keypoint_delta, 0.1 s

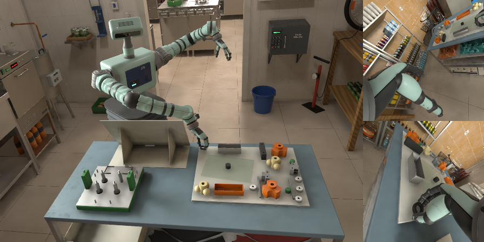R 33 967 1280, 0 100 0, 67 0 -75, 25, tips 12 18 105, 20 56 106, 5 56 105. L 206 674 1815, 0 100 0, -69 0 72, 81, tips 13 10 103, 18 -89 104, 3 -89 105. Base. Camera 1003, -5 53 85, 100 9 0

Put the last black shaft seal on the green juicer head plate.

R500492500509499488489499510t500505499i500498499m500500499 L500500500 B500500500
